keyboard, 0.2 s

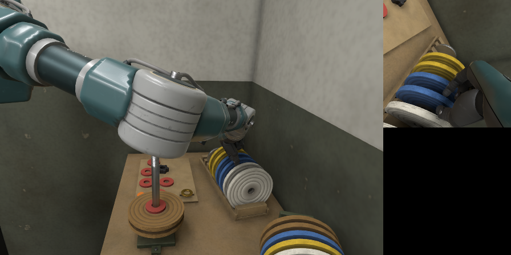R 149 372 694, 37 92 10, -27 0 96, 8, tips 15 30 125, 15 63 126, 6 43 75, -10 41 66, -21 39 60. Base. Camera 527, 1 36 93, 100 -4 0

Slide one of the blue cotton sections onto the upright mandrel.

> d3 f9 w1 x1
